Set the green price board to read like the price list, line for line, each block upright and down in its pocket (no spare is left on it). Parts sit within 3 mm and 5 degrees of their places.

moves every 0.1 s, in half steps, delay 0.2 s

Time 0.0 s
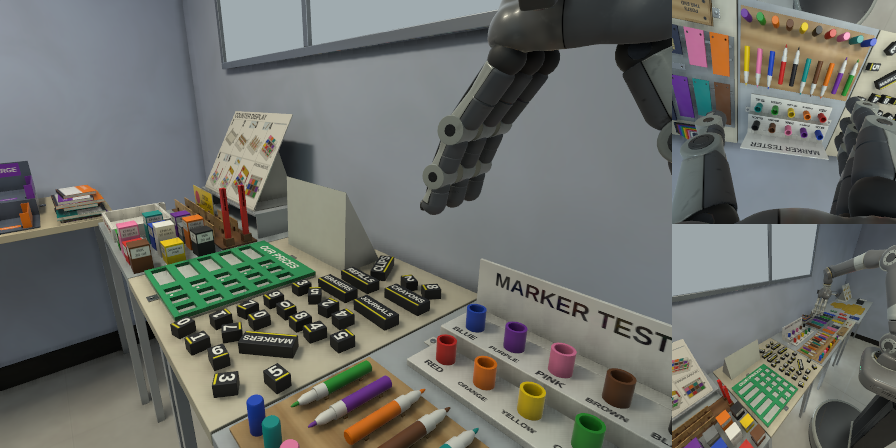C518 R542520326500600500431500573152t500408676i530590678m500590678r470590678e449425306

hold
B505500500
B518500500
B530500499
B534500499
B526500499
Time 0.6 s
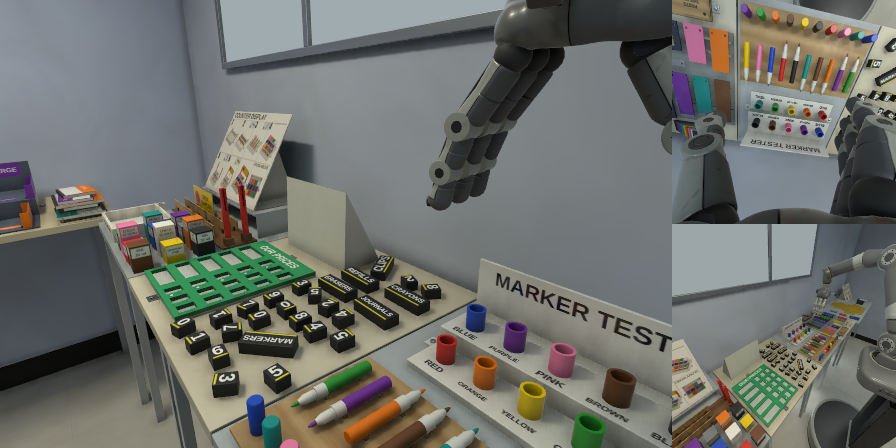C518 R547520330500600500431500573152t500408676i530590678m500590678r470590678e454425311

B512500500
hold
hold
hold
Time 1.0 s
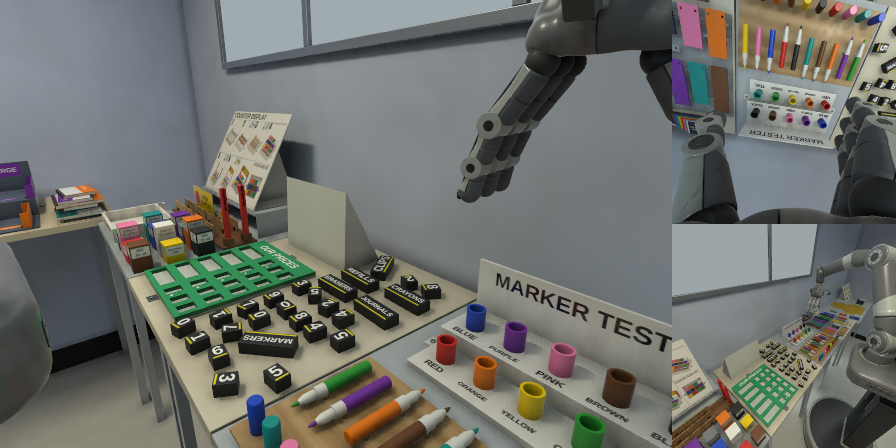C518 R553520335500600500432500573152t500408676i530590678m500590678r470590678e460425316

hold
hold
hold
hold
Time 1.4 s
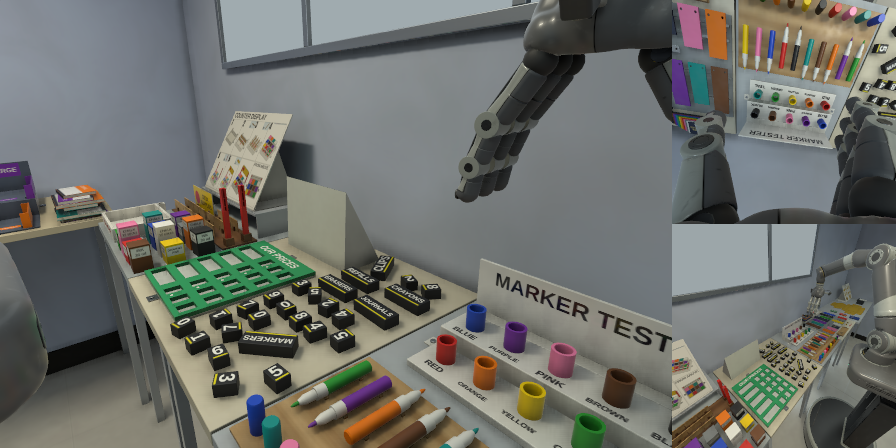C518 R553520335500600500431500573152t500408676i530590678m500590678r470590678e459425315

hold
R500504500
R500516500e500516500
R500532500e500534500
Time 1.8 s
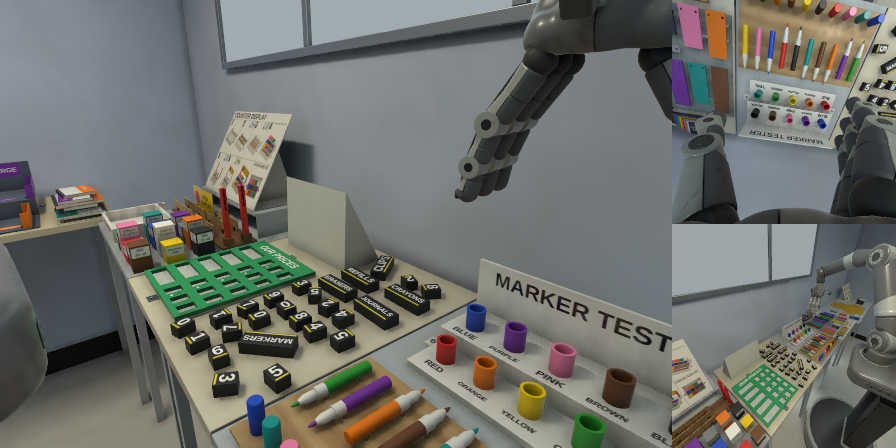C518 R553520335500600500431500573152t500408676i530590678m500590678r470590678e459425315

R500546500e500542500
R500550500e502542499
R500546500e502542499
R500540500e500540500
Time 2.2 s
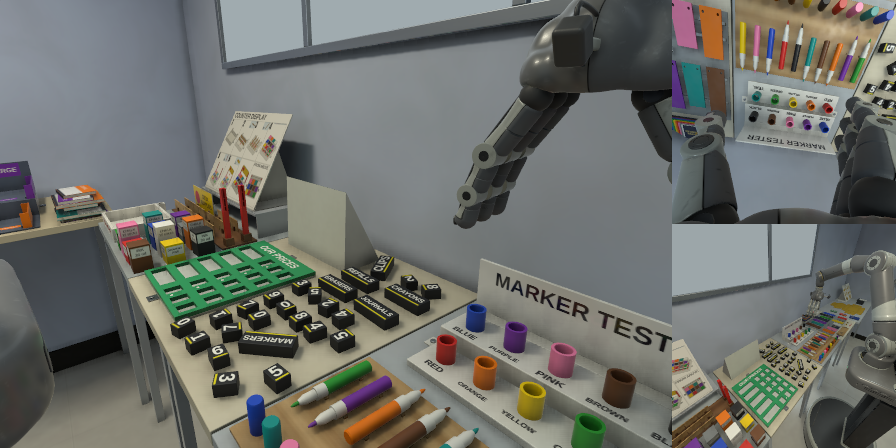C518 R553530335500600500431500573152t500408676i530590678m500590678r470590678e460433315

R500538500e498538501
R498538501e498538501
R498538501e500540500
R500536500e500540500
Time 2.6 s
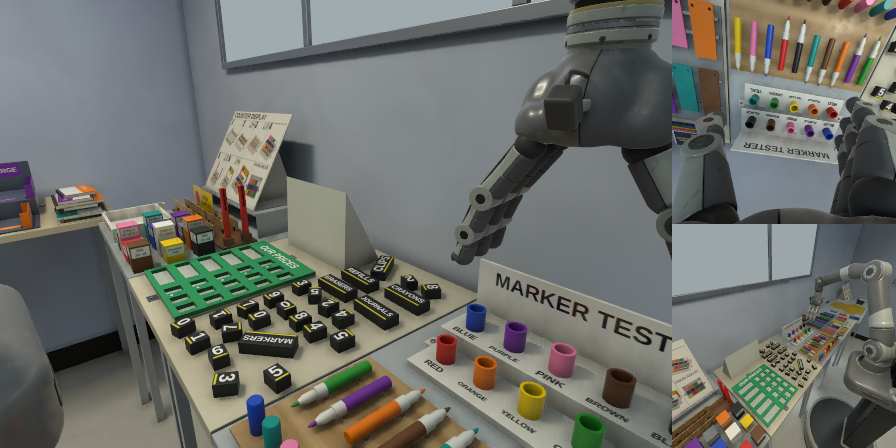C518 R553539335500600500431500573152t500408676i530590678m500590678r470590678e460442316

R500530500e497538499
R500516500e497526499
hold
hold
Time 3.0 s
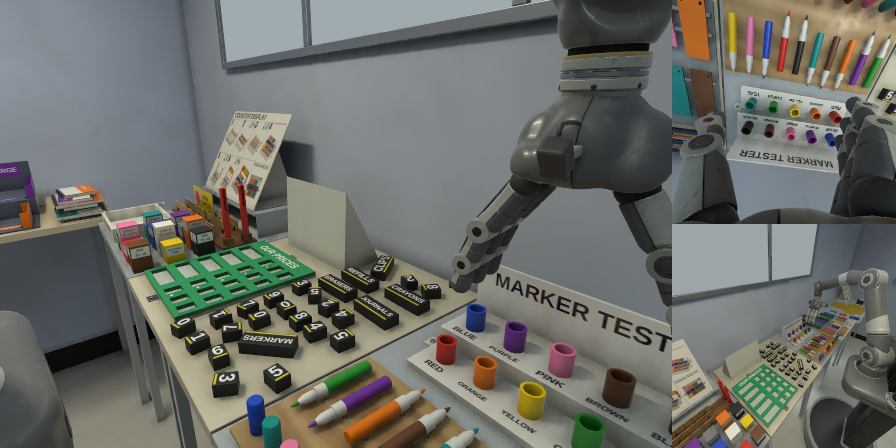C518 R553545335500600500431500573152t500408676i530590678m500590678r470590678e459450315

hold
hold
hold
Ri500504499r500504499
Ri500514494r500514494
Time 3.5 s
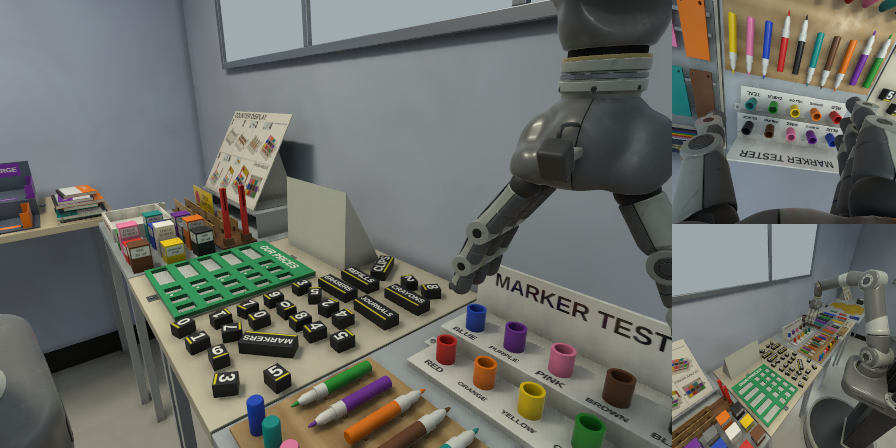C518 R553545335500600500431500573152t500408676i530590678m500590678r470590678e459450315

Ri500522488r500522488
Ri500520488r500520488
Ri500516489r500516489
Ri500514489r500514489
Ri500511491r500511491
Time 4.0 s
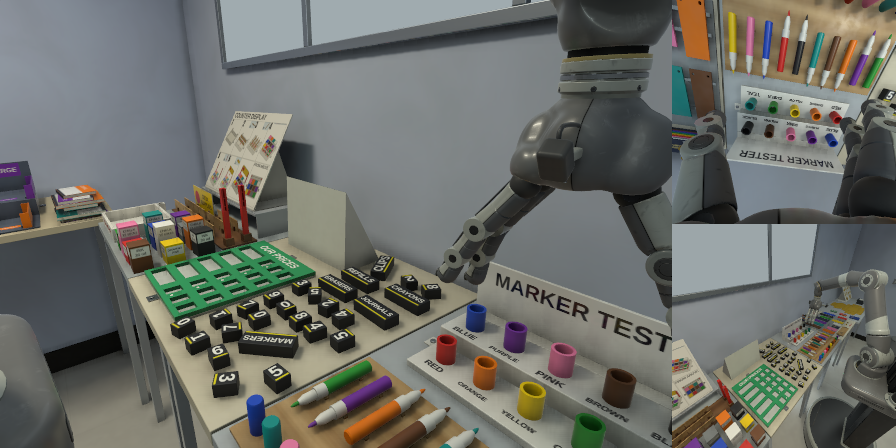C518 R553545335500600500431500573152t500407676i530612667m500590678r470612667e459450315

hold
Rt500502500m500499500
R497500511500506500500t500510500m500490500
R492498524500514500500t500512500m500488500
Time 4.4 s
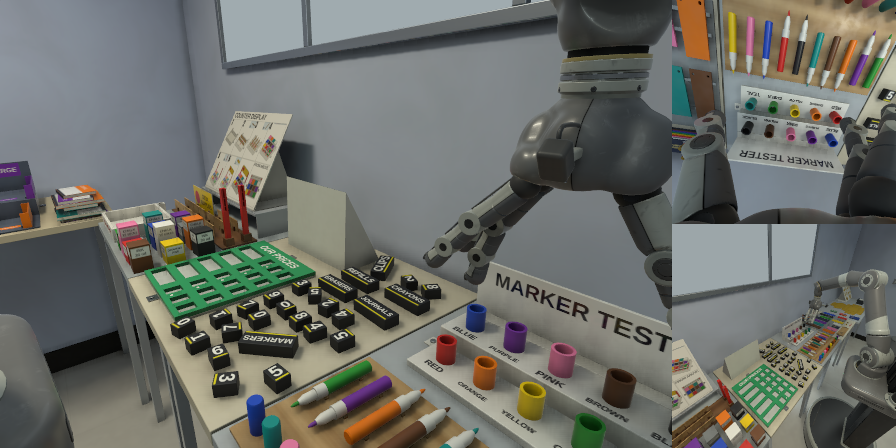C518 R553545335500600500431500573152t500407676i530624657m500590678r470624657e459450315

R483498549498528501500t500511499m500489499
R475498574497542504500t500509499m500490499
R471498596497556504500t500507500m500489500
R468498611497564504500t500507500m500488500
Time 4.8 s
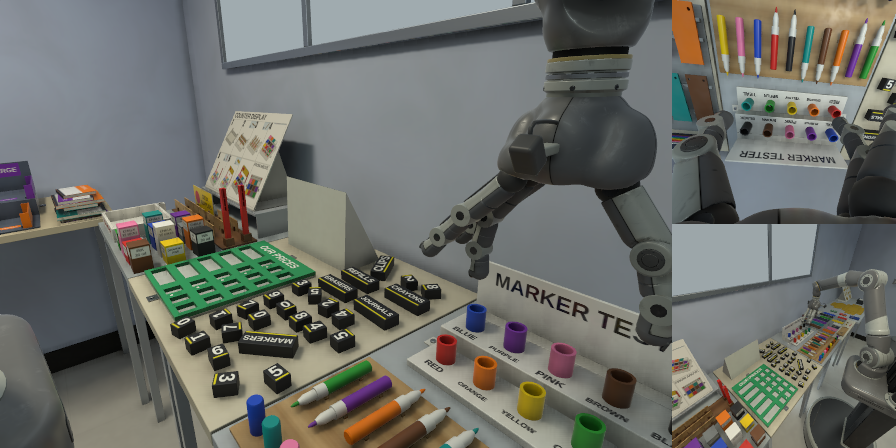C518 R550545343499600499444500583133t500420676i530625657m500577678r470625657e459450320

R463496619500568504500t500507500m500495500
R461496620500570504500t500507500m500495500
R464496618500570504500t500507500
R464498618502570504500t500500501i500499501m500492500r500499501
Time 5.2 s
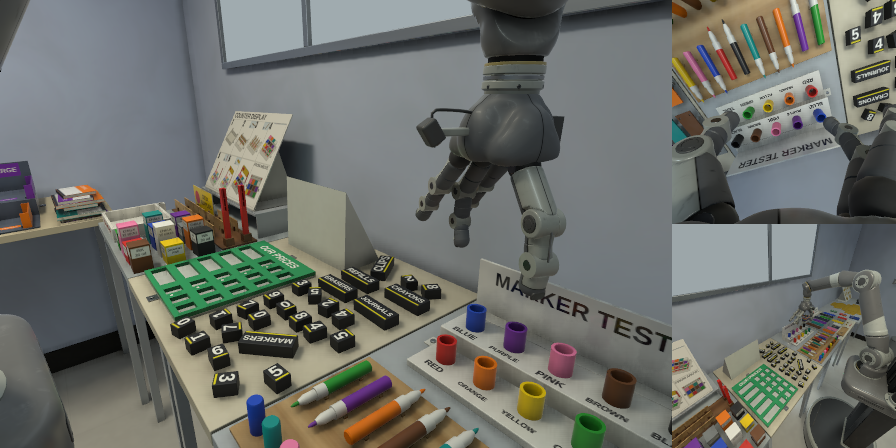C518 R542544368496600499491500600114t500428676i530625657m500566678r470625657e458451330

R463498619502570504500t500497500i500501500m500499500r500501500
R462496617503570505500t500503499
R463498619505568504500t500504499i500499500m500497500r500499500
R463498616504568503500t500512500i500496504m500483500r500496504
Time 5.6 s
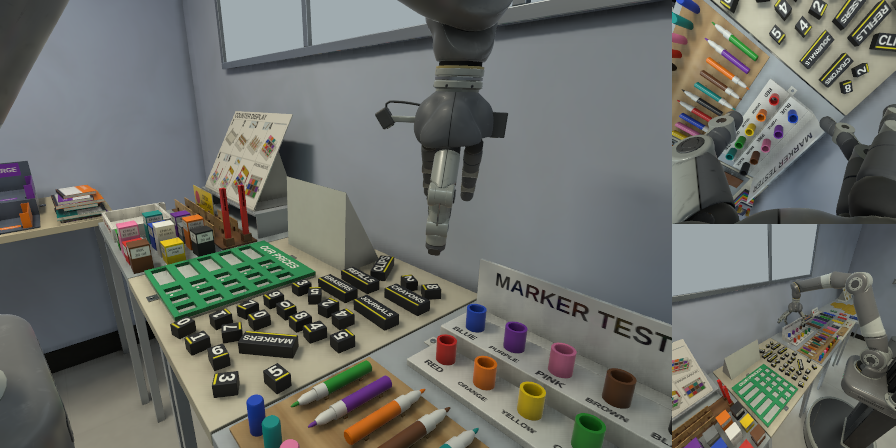C518 R534543394493600502544501590108t500429677i530625656m500561678r470625656e458453342

R462496617504570503500t500502500i500501499m500501500r500501499
R462496617505570502500i500504496m500506500r500504496
R462498617507570501500i500503497r500503497
R462496617507570501500
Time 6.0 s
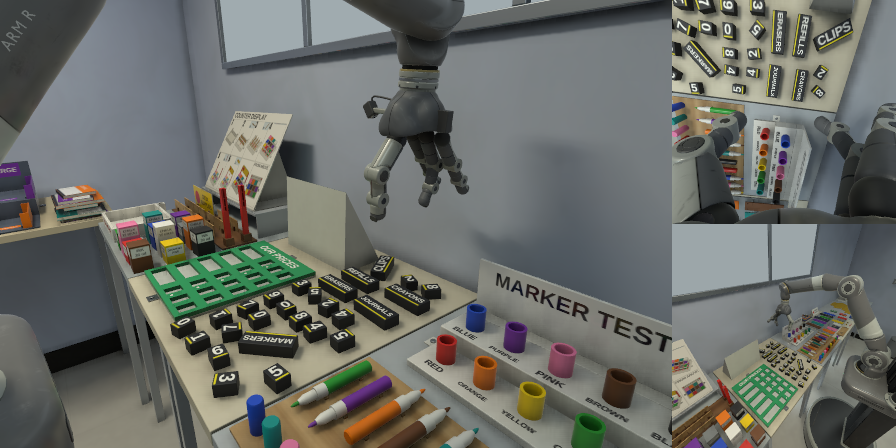C518 R526543421493599508584501554095t500437676i530623659m500555678r470623659e456457353

R460496618505568502500
R461496620504568500500
R463498619505570497500
R462498617507570496500
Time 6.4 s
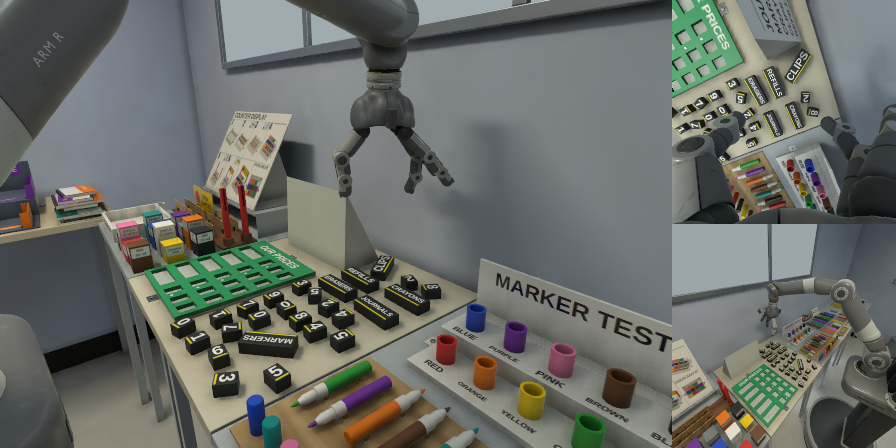C518 R517542447498599514600501503104t500435676i530625657m500562678r470625657e452463367

R465498602506560499500
R473498582505548497500
R484498556504534498500
R488498533504520498500
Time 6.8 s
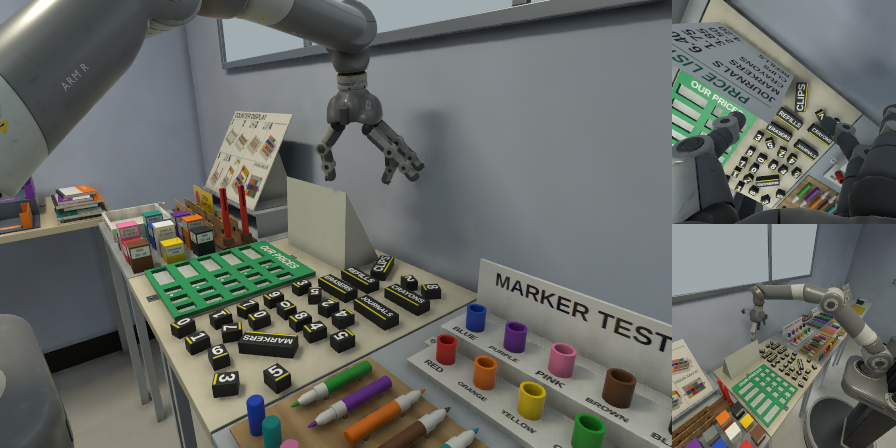C518 R509542471507599515590501456104t500435676i530625657m500562678r470625657e447473381

R497498515502508499500
hold
R502500499
hold
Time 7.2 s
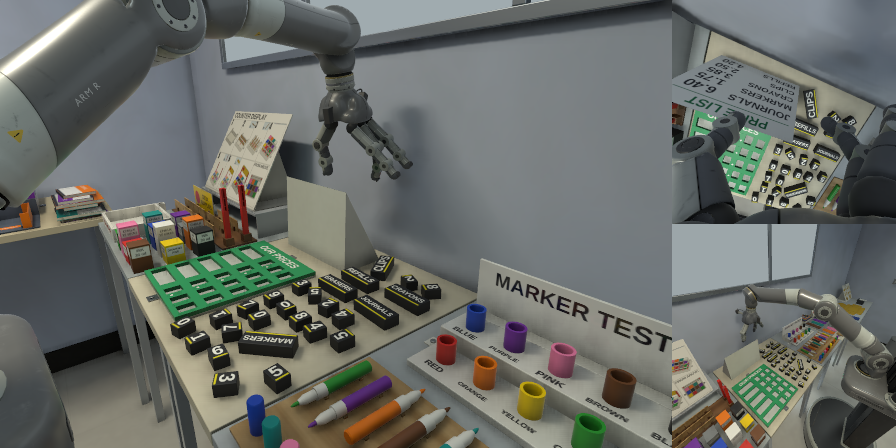C518 R507541478510598515583500444104t500435676i530625657m500562678r470625657e446477385

hold
hold
R506498490t500508500m500494500
R514496479502498499500t500514500m500488500
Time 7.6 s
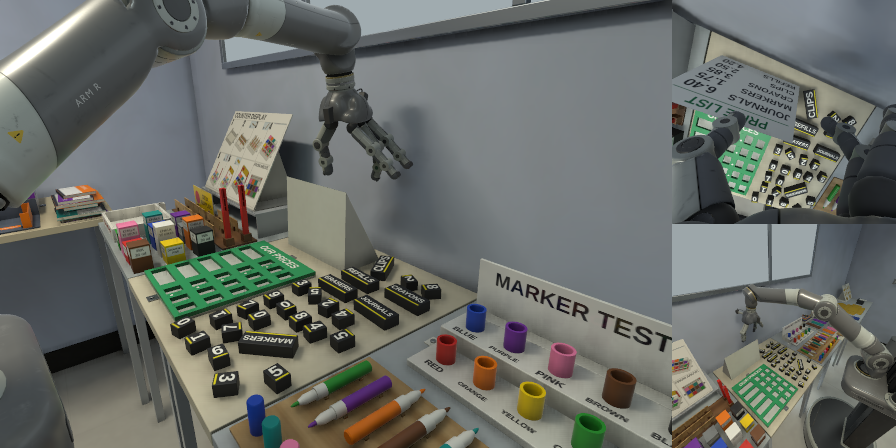C518 R507541478510598516583500444104t500435676i530625657m500562678r470625657e446476385

R525494466502496499500m500488500
R532496457502494499500t500508500m500488500
R539502448502492499500m500488500
R542508442502492499500t500503500m500488500
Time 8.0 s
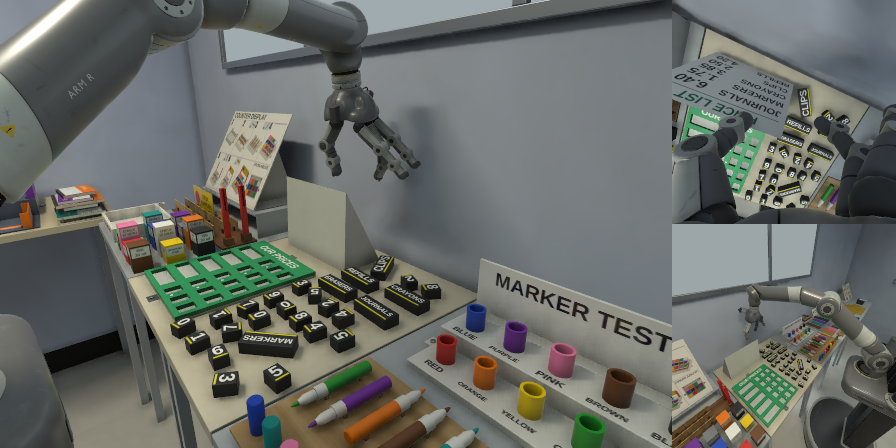C518 R512541471510598517585500447080t500447676i530625657m500550678r470625657e447471380

R542522442504494498500t500508500m500495500
R538534447504494498500t500511500m500495500
R533546456502492499500t500511500m500496500
R527558466502492499500t500504499i500498502m500489498r500498502
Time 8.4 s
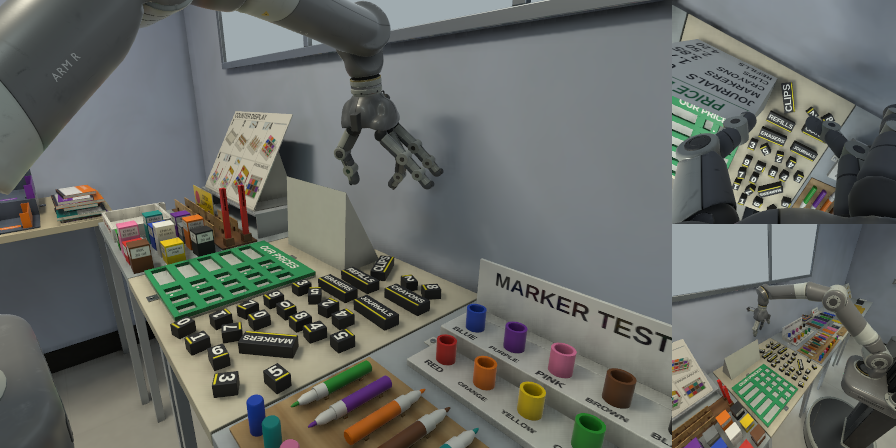C518 R521545459510597520588501452064t500453676i530625657m500540678r470625657e449465372

R518568477503492496500t500503500i500501500m500498500r500501500
R507572487503492496500t500506499i500499501m500492499r500499501
R500574496502492499500t500503500i500500499m500503501r500500499
R496574502502492499500
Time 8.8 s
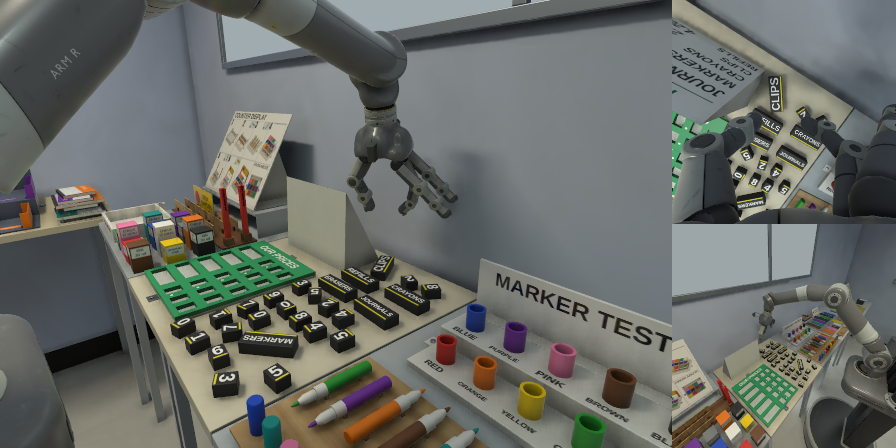C518 R525560454510597522591500458051t500459676i530625657m500534678r470625657e453465370

R492570506504492498500i500504497r500504497
R489560510504494498500i500505496r500505496
R491550509502496499500
R491542509502496499500i500501499r500501499
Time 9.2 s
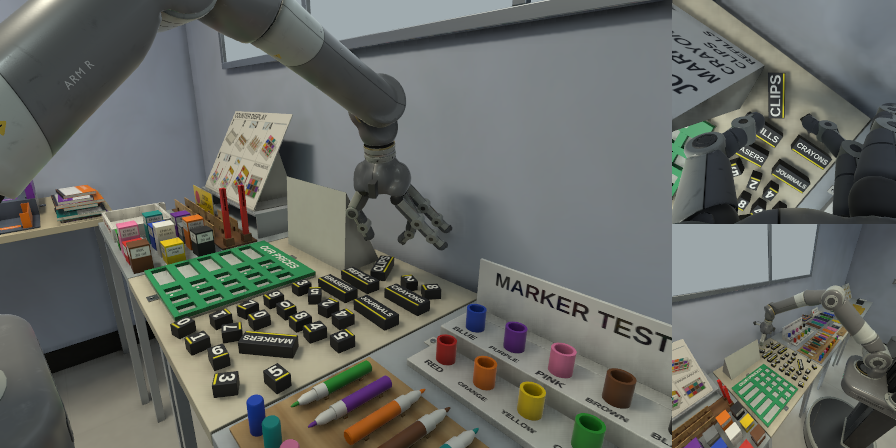C518 R524575455510596524593500463051t500461676i530624658m500536678r470624658e455469372

R492530506502496499500
R495520503502498499500
R498510501
hold
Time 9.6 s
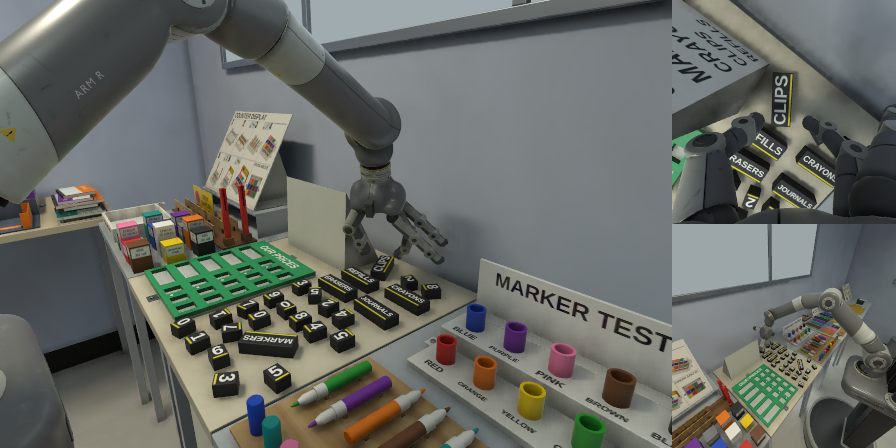C518 R522582456509596526594500466051t500461676i530625657m500536678r470625657e457471373

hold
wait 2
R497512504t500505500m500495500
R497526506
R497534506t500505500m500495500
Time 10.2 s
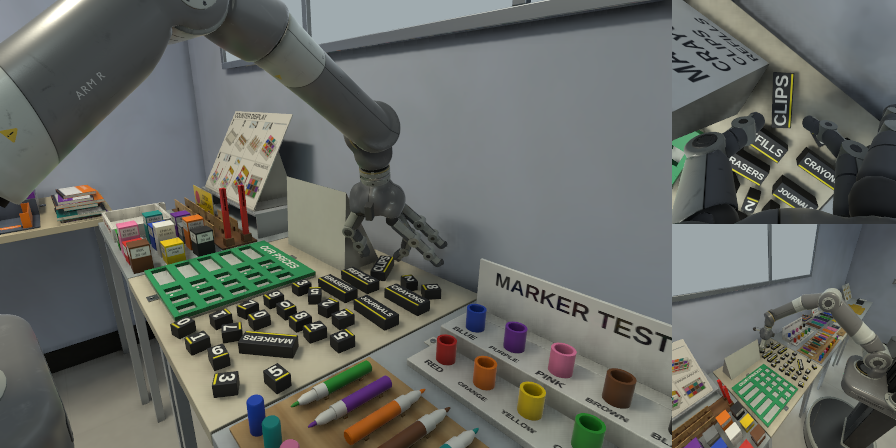C518 R522583457510596526594500465051t500461676i530625657m500536678r470625657e457472374

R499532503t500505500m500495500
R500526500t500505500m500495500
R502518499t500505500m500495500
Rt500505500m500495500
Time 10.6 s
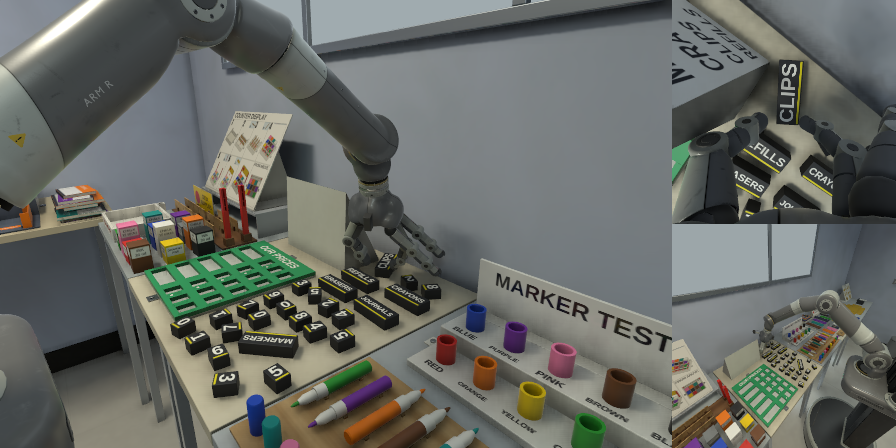C518 R522590458509596526594500465039t500467676i530625657m500530678r470625657e458475376

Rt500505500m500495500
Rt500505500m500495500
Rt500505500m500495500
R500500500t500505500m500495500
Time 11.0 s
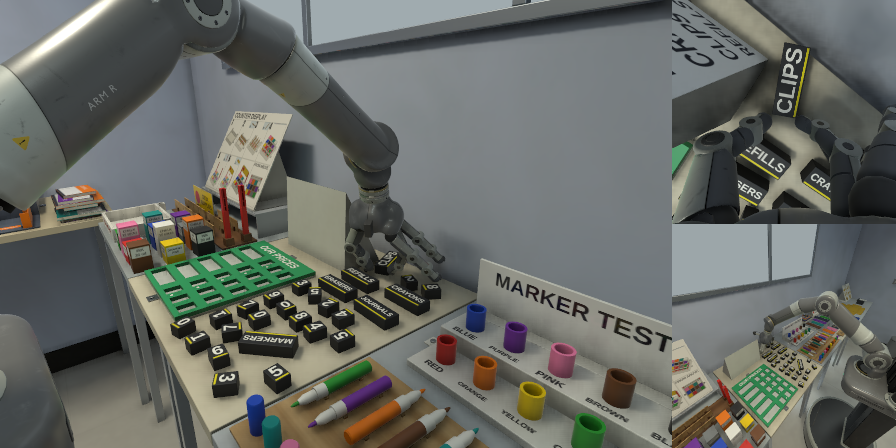C518 R522592457509596526594500465028t500473676i530625657m500524678r470625657e458475376

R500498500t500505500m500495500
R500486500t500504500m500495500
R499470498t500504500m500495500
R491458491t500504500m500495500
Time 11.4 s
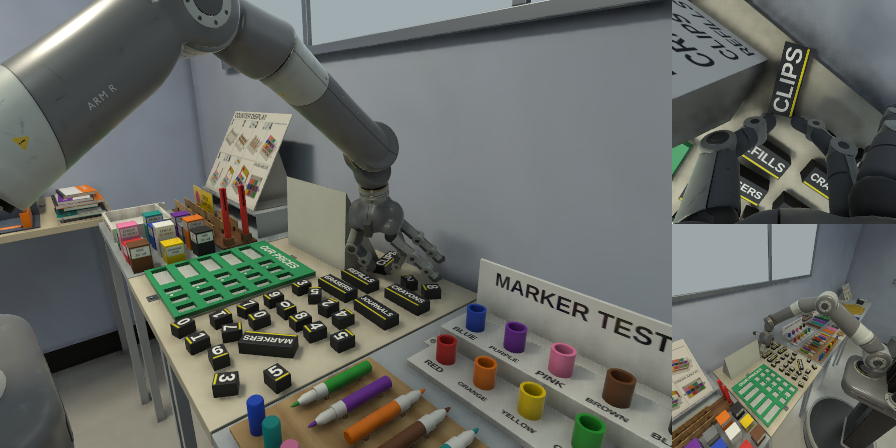C518 R522591457509596526594500465016t500478676i530625657m500518678r470625657e458475376

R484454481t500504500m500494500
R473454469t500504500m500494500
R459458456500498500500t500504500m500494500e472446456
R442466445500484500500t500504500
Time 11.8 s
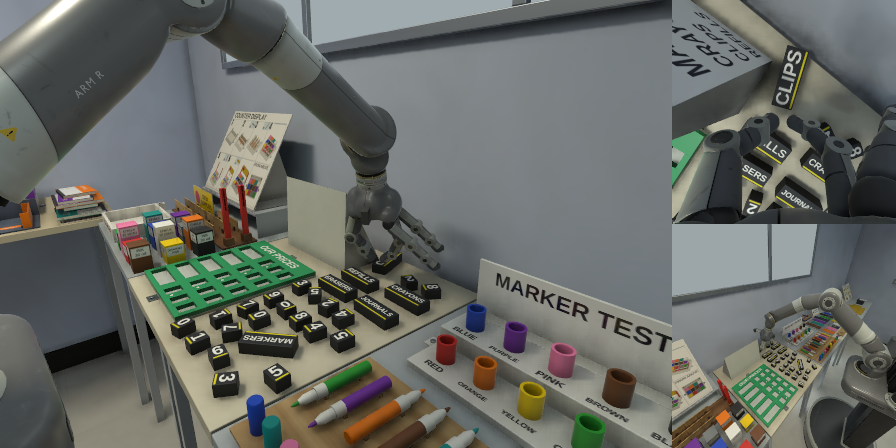C518 R519582455510596526594500465006t500483676i530625657m500512678r470625657e454467371

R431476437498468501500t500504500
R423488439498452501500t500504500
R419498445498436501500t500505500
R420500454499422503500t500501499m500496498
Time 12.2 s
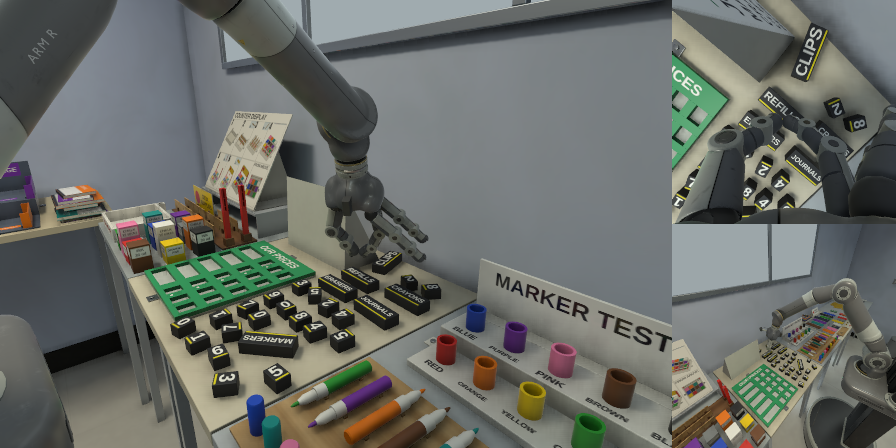C518 R506575442506596528598499482000t500487676i530625657m500508679r470625657e448455357

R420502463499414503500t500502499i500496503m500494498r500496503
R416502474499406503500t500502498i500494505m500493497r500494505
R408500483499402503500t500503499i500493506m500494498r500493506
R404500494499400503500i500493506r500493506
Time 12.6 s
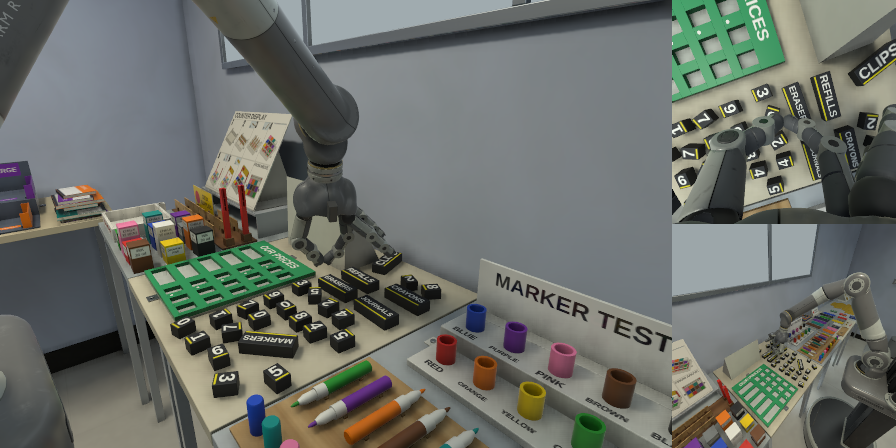C518 R487576432490596526591499541000t500487676i530622659m500507678r470622659e450451348

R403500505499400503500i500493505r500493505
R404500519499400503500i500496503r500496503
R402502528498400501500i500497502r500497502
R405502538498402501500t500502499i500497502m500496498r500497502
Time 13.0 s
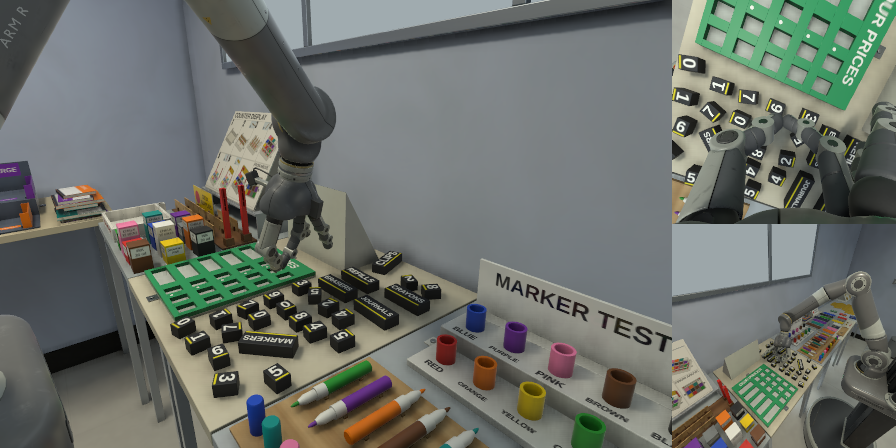C518 R466575431474596511537499593000t500487676i530614666m500507678r470614666e452453350

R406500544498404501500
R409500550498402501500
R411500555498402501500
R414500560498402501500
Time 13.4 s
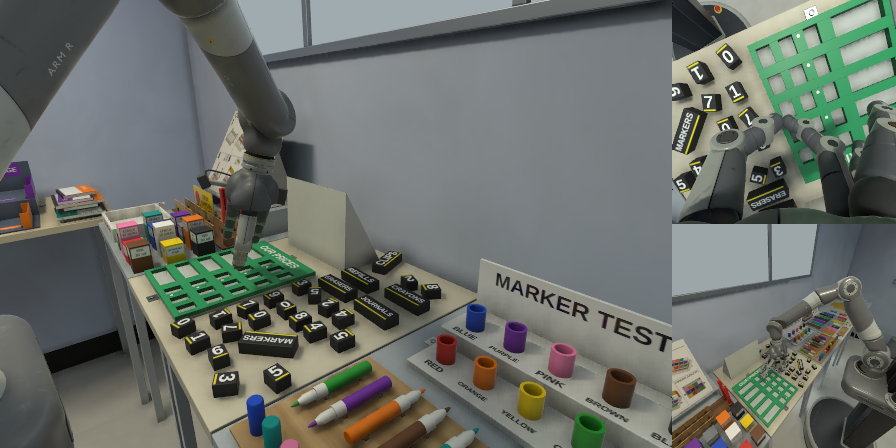C518 R445575440474596490463500593000t500487676i530611668m500507678r470611668e452461364

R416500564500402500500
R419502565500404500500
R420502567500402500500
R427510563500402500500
